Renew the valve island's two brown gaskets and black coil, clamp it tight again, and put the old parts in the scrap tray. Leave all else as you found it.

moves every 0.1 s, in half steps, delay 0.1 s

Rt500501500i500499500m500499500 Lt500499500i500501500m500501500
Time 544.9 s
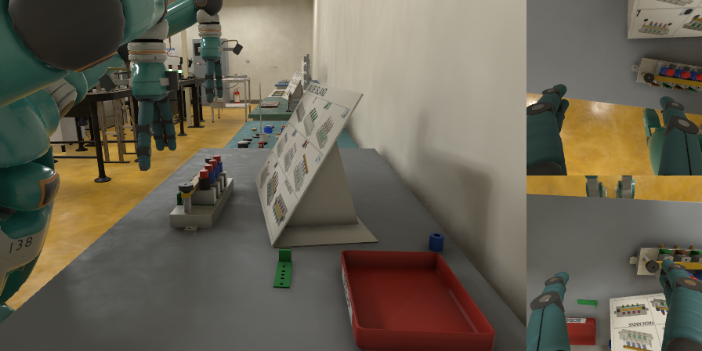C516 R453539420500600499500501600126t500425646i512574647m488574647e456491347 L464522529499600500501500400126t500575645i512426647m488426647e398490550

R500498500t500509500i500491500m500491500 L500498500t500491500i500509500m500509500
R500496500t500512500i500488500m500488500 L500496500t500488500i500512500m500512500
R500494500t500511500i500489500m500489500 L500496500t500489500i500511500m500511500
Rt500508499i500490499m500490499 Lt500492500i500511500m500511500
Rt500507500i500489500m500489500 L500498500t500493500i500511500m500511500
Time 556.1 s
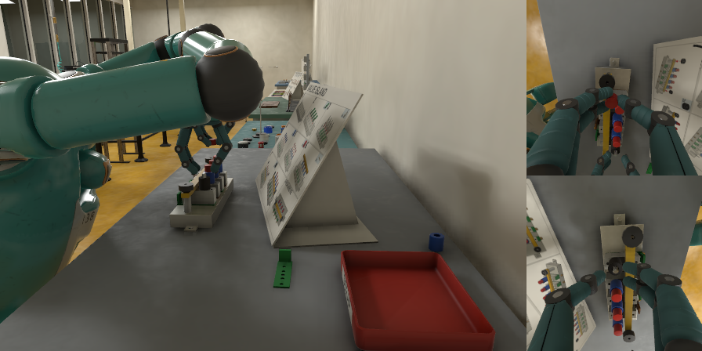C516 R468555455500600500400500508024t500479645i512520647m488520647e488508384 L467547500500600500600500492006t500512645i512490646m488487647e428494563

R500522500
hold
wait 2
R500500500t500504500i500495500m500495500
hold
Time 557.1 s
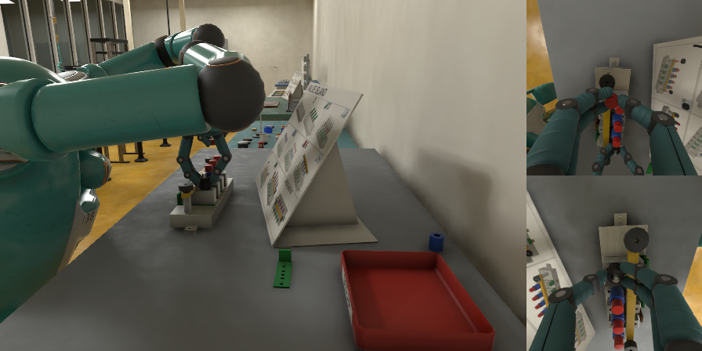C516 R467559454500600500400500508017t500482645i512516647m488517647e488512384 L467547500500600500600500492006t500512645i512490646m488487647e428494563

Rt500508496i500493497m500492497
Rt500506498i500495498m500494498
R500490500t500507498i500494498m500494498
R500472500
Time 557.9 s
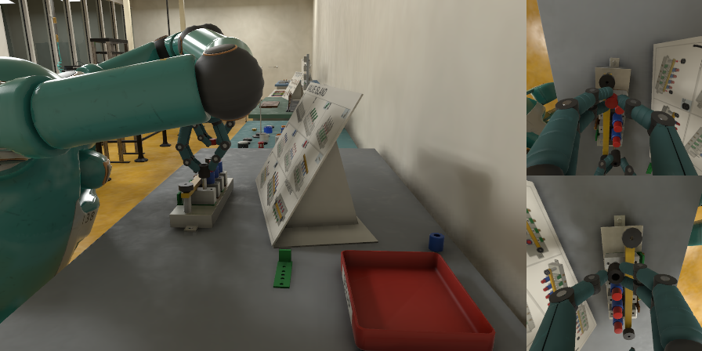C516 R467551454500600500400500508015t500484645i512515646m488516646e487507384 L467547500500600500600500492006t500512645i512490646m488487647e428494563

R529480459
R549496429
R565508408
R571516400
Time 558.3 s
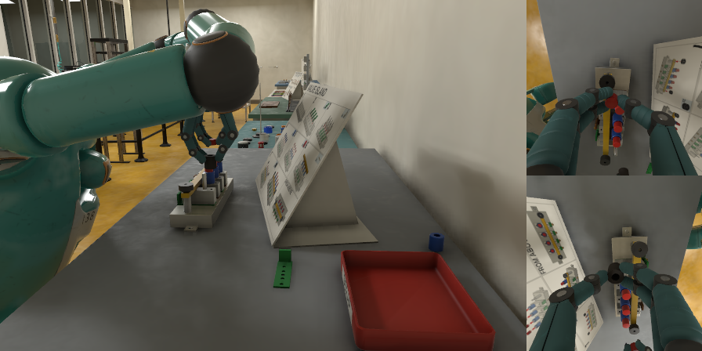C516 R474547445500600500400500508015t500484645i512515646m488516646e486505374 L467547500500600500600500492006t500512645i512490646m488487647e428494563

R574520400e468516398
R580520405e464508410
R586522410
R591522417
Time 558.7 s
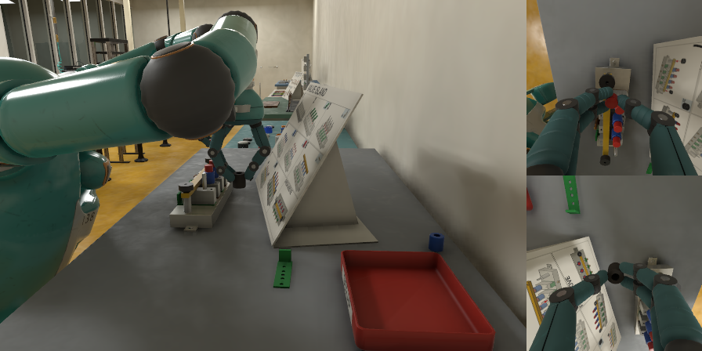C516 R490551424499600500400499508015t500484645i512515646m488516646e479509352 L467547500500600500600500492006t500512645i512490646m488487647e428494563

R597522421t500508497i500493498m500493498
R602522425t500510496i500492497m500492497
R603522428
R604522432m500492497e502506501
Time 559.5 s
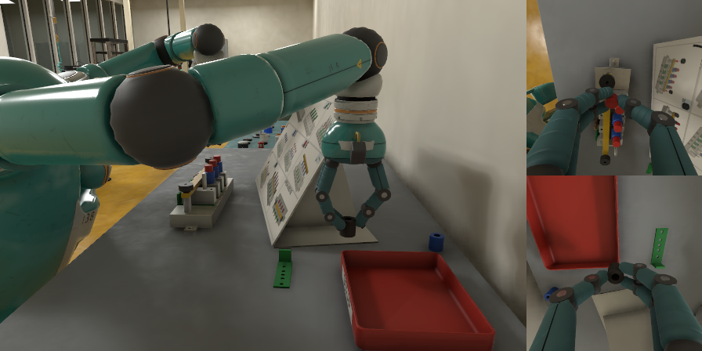C516 R533560391499600500400499508014t500484645i512515646m488515646e476514345 L467547500500600500600500492006t500512645i512490646m488487647e428494563

R543508481
R518502494
hold
hold
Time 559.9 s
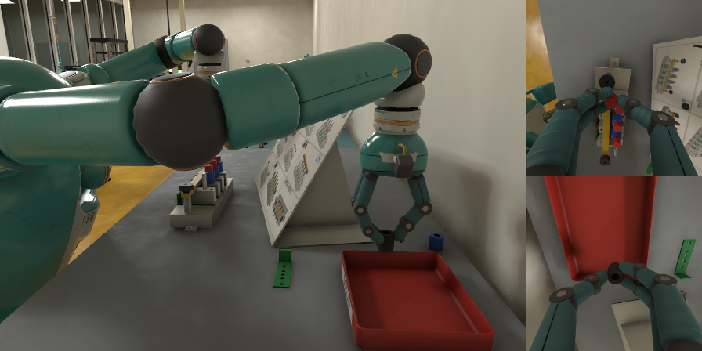C516 R543562386499600500400499508014t500484645i512515646m488515646e479515350 L467547500500600500600500492006t500512645i512490646m488487647e428494563

hold
R502526501
R502552501
R502558501
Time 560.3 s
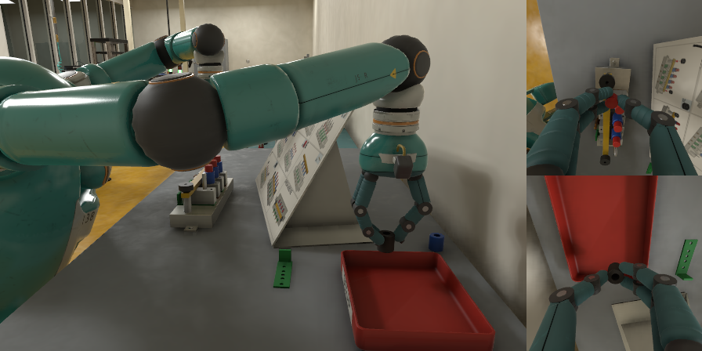C516 R543564386500600500400500508014t500484645i512515646m488515646e479516350 L467547500500600500600500492006t500512645i512490646m488487647e428494563

R502542501
R499524502
hold
hold
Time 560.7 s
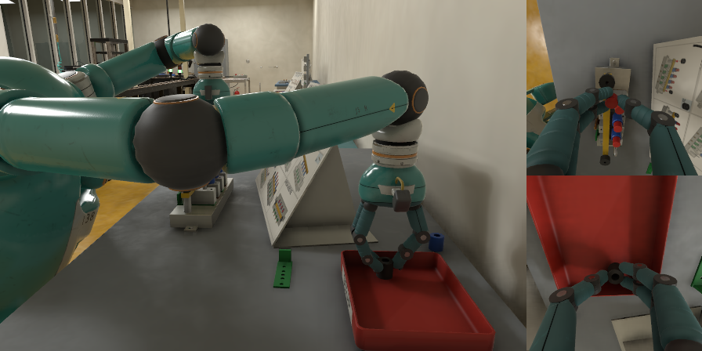C516 R543574386500600500400500508014t500484645i512515646m488515646e479521349 L467547500500600500600500492006t500512645i512490646m488487647e428494563

hold
Rt500505498i500496499m500496499
Rt500499500i500499500m500499500
Rt500498500i500502500m500502500
Rt500498500i500503500m500503500
Rt500497500i500504500m500504500
hold
Ri500503500
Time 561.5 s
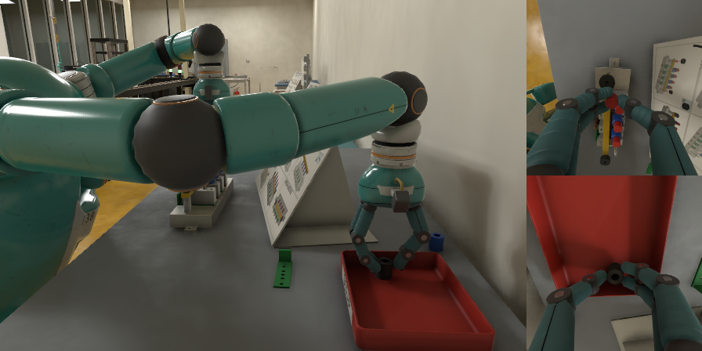C516 R543574386500600500400500508021t500480645i512518647m488519647e479521349 L467547500500600500600500492006t500512645i512490646m488487647e428494563

Rt500499500m500502500
R500484500t500499500m500501500
R500454500500502500500i500501500
R503442502501510498500e499470504
R508458506502522494500e500476503
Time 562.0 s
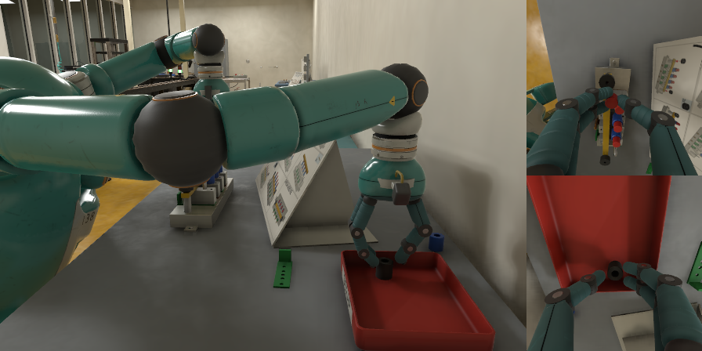C516 R543569386500600500400500509025t500479645i512520647m488521647e479519349 L467547500500600500600500492006t500512645i512490646m488487647e428494563

R522478517505538491500e507488511
R542494533507556491500
R564498551513572487500
R576504562515584484500
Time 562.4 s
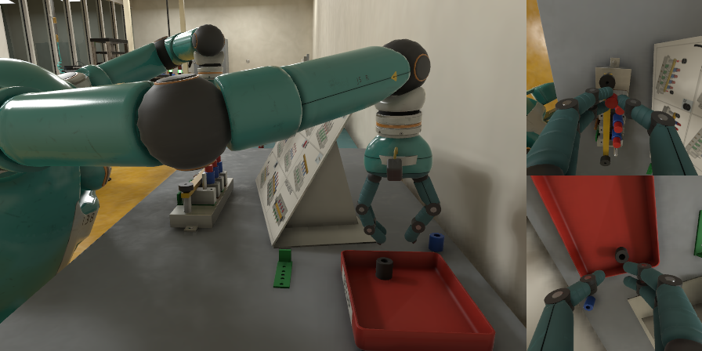C516 R547564389505600502405504530025t500478645i512521647m488521647e480516353 L467548500500600500600500492006t500512645i512490646m488487647e428494563

R579514565517586485500
R577514563520582488500
R568514553519568489500
R550512540515550491500
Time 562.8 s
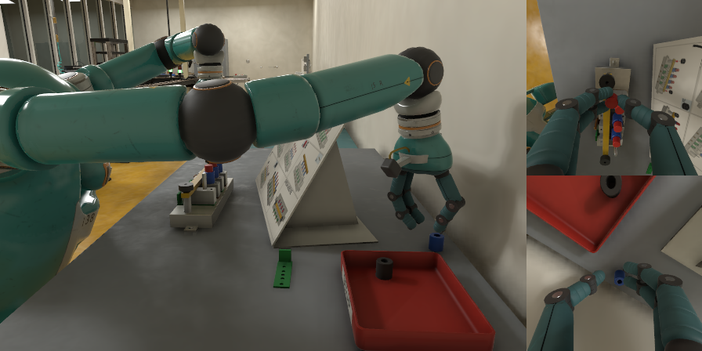C516 R565565404520598507446505584025t500478645i512521647m488521647e487518369 L467547500500600500600500492006t500512645i512490646m488487647e428494563

R530506524511532493500
R513504510
hold
hold
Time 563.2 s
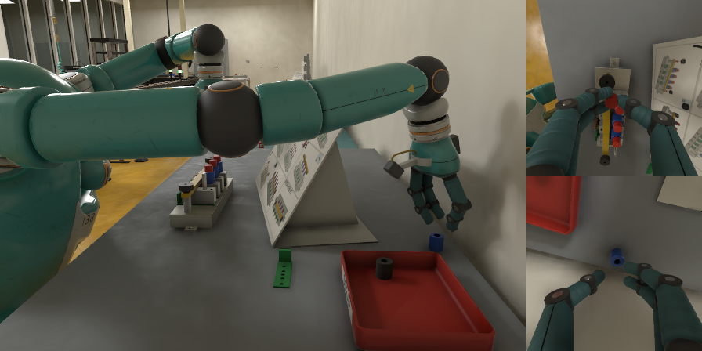C516 R573566409526596508470500595025t500478645i512521647m488521647e488519378 L467547500500600500600500492006t500512645i512490646m488487647e428494563

R500500500
R499506502
R495518503
R493528502
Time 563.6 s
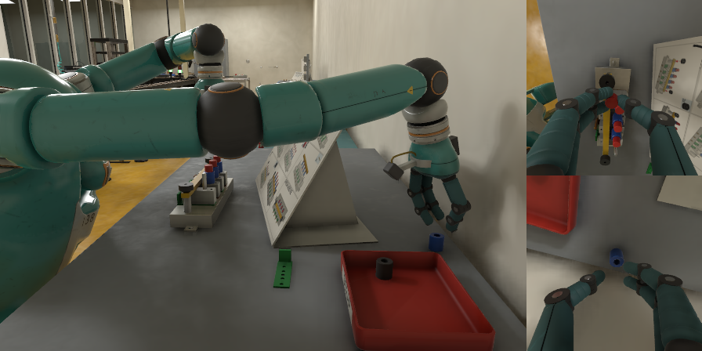C516 R573567410527596508470500595025t500478645i512521647m488521647e488519378 L467547500500600500600500492006t500512645i512490646m488487647e428494563

R496528502
R499526502
R500526500e499506502
R500518500
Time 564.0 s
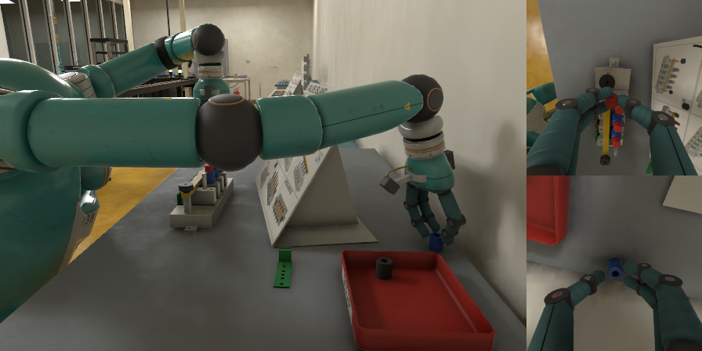C516 R572574410526596508469500595025t500478645i512521647m488521647e488523376 L467547500500600500600500492006t500512645i512490646m488487647e428494563

hold
hold
hold
hold
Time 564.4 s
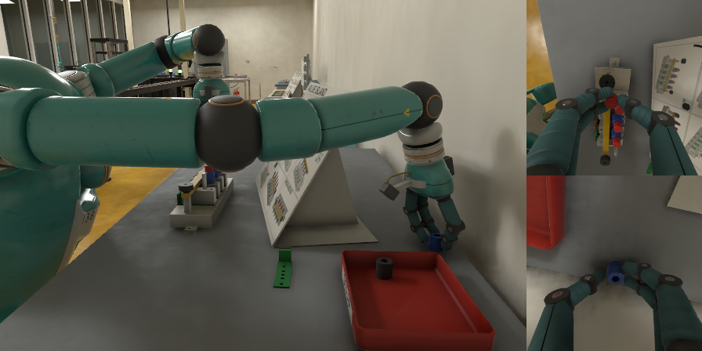C516 R572575410526596509469500595025t500478645i512521647m488521647e488523376 L467547500500600500600500492006t500512645i512490646m488487647e428493563

hold
Rt500504500i500496500m500496500
Rt500505500i500495500m500495500
Ri500495500m500495500
Rt500505500i500495500m500495500
Rt500501500i500499500m500499500
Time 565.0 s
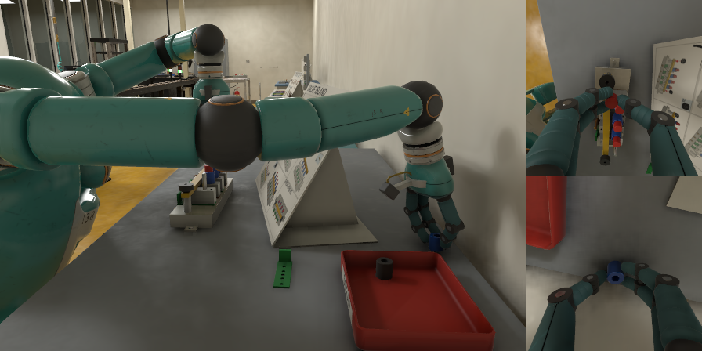C516 R572575410526596509469500595018t500482646i512517647m488517647e488523376 L467547500500600500600500492006t500512645i512490646m488487647e428493563

Rt500505498i500496498m500496498
Rt500509496i500493497m500493497
Rt500511495i500491496m500492496
R500496500i500492497m500493497
R500476500t500510496i500491497m500492497
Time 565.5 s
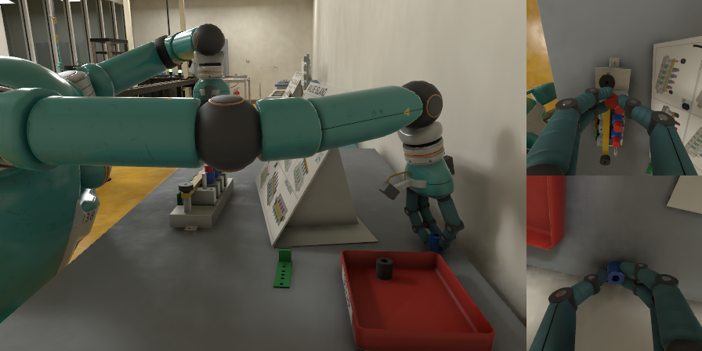C516 R572575410526596509469500595015t500483645i512516646m488515646e488523376 L467547500500600500600500492006t500512645i512490646m488487647e428493563

R498456499m500493498
R492450497500496500500
R481456495499492502500
R457466487499486502500
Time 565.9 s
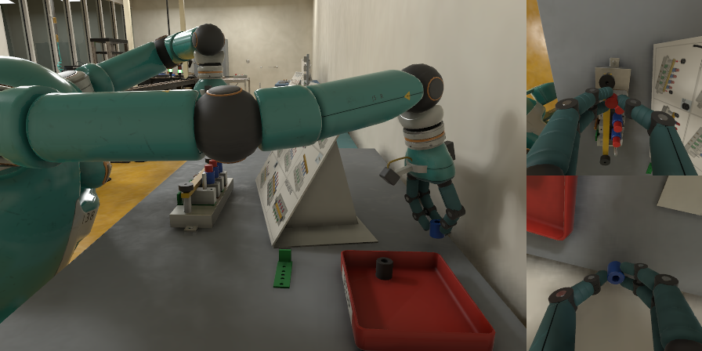C516 R571568410526596509468500595015t500484645i512516646m488515646e488520376 L467547500500600500600500492006t500512645i512490646m488487647e428493563

R430474478499480502500
R407478470498476503500e464492390
R391478467498474503500e456486391
R380480464498472503500e445486393
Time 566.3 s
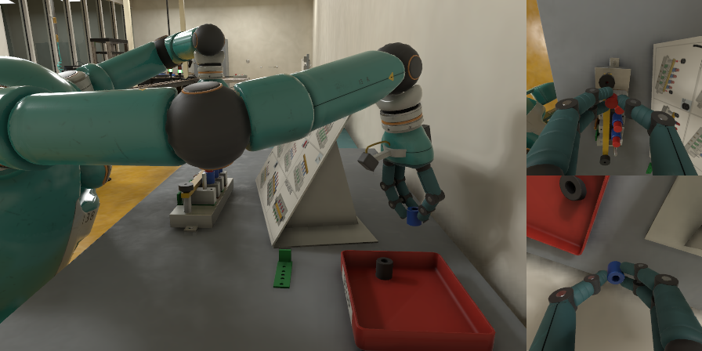C516 R557561406524596511456501590015t500484645i512516646m488515646e483518358 L467547500500600500600500492006t500512645i512490646m488487647e428494563

R376478466499470504500e440478405
R370482471499468504500
R368480483499468504500
R368482500499466504500
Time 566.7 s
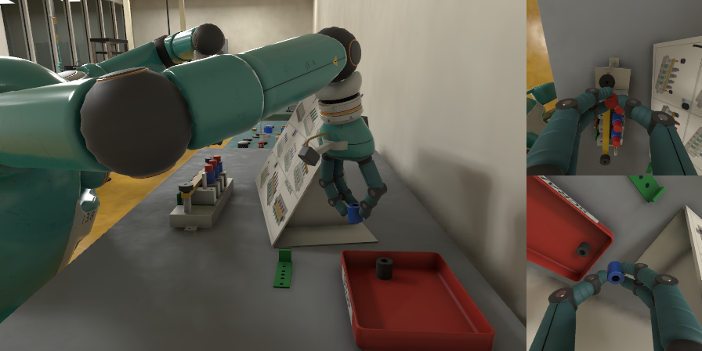C516 R530557399520597514437502578015t500484645i512516646m488515646e470513336 L467547500500600500600500492006t500512645i512490646m488487647e428493563

R370480523500462503500
R380478546500462503500
R390478569502464504500e507490508
R402480588502464504500e534494534
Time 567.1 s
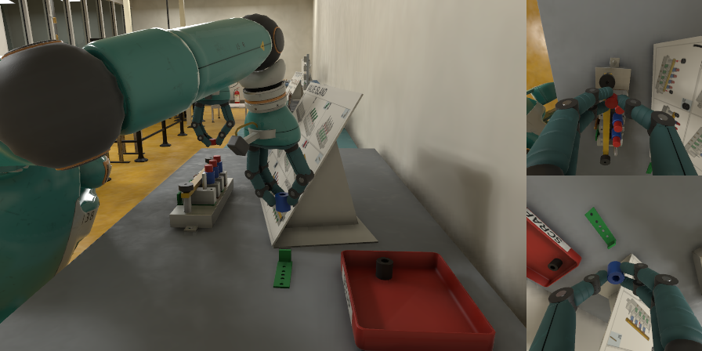C516 R502553404515597518419501559015t500484645i512516646m488515646e460509328 L467547500500600500600500492006t500512645i512490646m488487647e428493563

R414480603502466501500
R424482613502468501500
R431484616503468502500
R437488616504470501500
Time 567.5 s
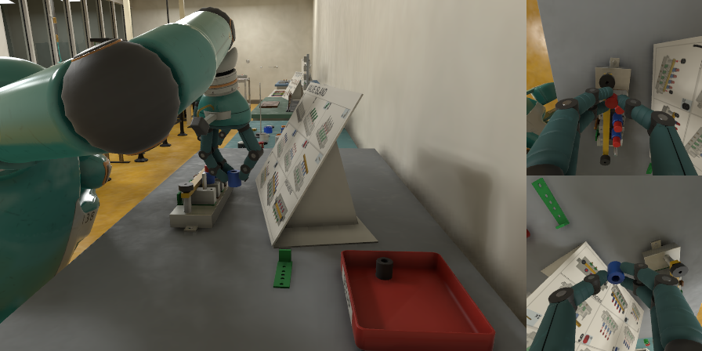C516 R483548425509597522407500537015t500484645i512516646m488515646e472509340 L467547500500600500600500492006t500512645i512490646m488487647e428494563

R436492613504470501500
R444500596504472501500e539500599
R461512569504478498500
R478516541504486498500
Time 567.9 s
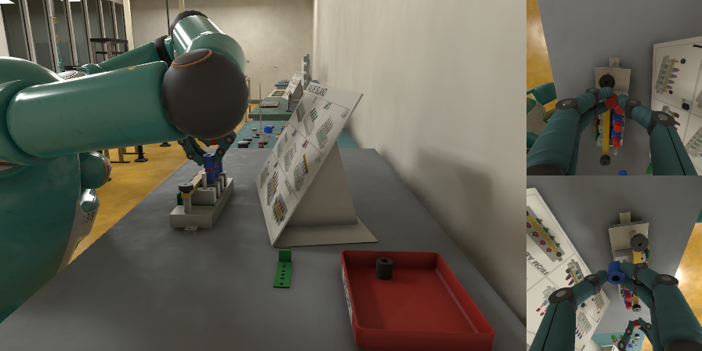C516 R470547449503597525401499515015t500484645i512516646m488515646e484510364 L467547500500600500600500492006t500512645i512490646m488487647e428493563

hold
R499500502502498501500
R500498500
hold
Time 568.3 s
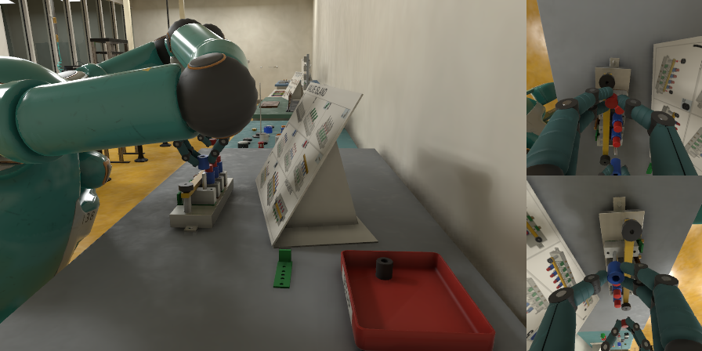C516 R467549454502596527400500509015t500484645i512516646m488515646e486511369 L467547500500600500600500492006t500512645i512490646m488487647e428493563

R502506501497500500500
R500514503492498504500
R499520504491494505500
R500524503493490502500
